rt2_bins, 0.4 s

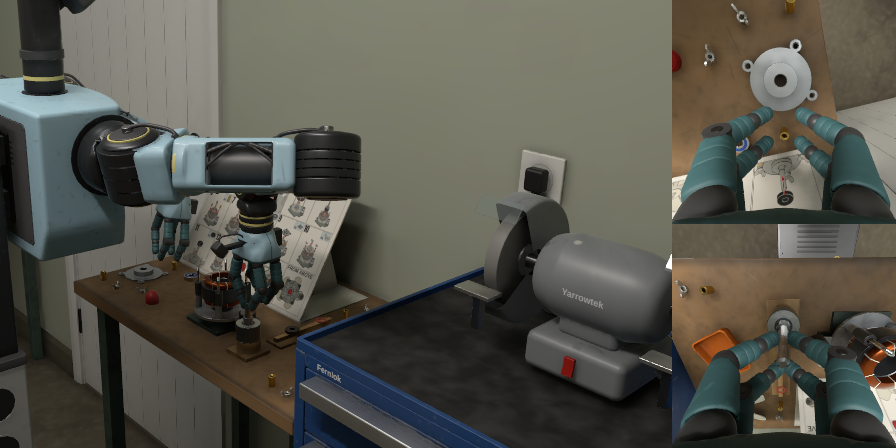R 331 -182 100, 0 0 -100, -1 100 0, 5, tips 19 -11 130, 19 10 130, -19 5 131, -19 -5 130. L 409 238 46, -20 5 -98, 25 97 0, 22, tips 18 19 131, 19 -19 131, -19 -20 131, -19 20 131. Base. Camera -509 -1252 705, 66 68 -32, 73 -68 3

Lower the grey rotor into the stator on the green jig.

0 131 135 168 128 128 128 255 128 128 128 128 128 128 128 128 128 128 128 128 128 128 128 128 128 128 205 128 128 128 128 128 128 128 128 128 128 128 128 128 128 128
